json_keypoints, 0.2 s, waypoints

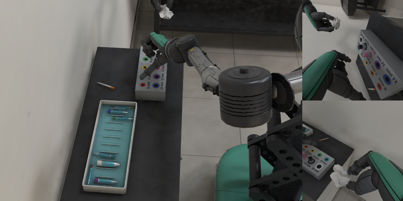R 500 -240 121, -8 36 -93, 97 23 1, 8, tips 12 29 125, 24 53 126, 7 51 128, -10 43 56, -22 42 51. L 524 -2 100, 70 4 -71, -7 100 -1, 71, tips 15 12 123, 15 -104 124, 6 -44 74, -10 -40 65, -21 -39 59. Base. Camera 385 897 960, 9 -65 -75, -99 -13 0
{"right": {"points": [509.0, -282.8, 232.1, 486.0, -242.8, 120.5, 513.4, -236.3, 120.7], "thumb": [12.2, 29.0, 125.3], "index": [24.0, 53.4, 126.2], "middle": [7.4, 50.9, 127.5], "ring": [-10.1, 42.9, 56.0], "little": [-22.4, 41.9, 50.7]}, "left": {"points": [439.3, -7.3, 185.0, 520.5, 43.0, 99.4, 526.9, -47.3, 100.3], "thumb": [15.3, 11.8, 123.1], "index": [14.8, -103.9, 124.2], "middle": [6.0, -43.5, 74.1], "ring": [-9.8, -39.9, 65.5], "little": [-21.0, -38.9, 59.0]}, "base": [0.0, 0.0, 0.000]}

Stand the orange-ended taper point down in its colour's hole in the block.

{"right": {"points": [509.0, -282.7, 232.2, 489.9, -241.9, 120.5, 509.4, -237.2, 120.7], "thumb": [16.6, 49.9, 119.5], "index": [21.5, 44.1, 122.9], "middle": [5.7, 40.5, 122.1], "ring": [-10.2, 43.1, 55.3], "little": [-22.1, 41.9, 50.6]}, "left": {"points": [446.7, -13.1, 190.1, 522.0, 34.4, 101.7, 532.9, -38.1, 102.5], "thumb": [15.3, -1.2, 124.1], "index": [14.8, -89.9, 124.2], "middle": [5.7, -43.9, 73.7], "ring": [-9.8, -40.5, 65.8], "little": [-20.6, -39.1, 59.3]}, "base": [0.1, 0.0, 0.000]}
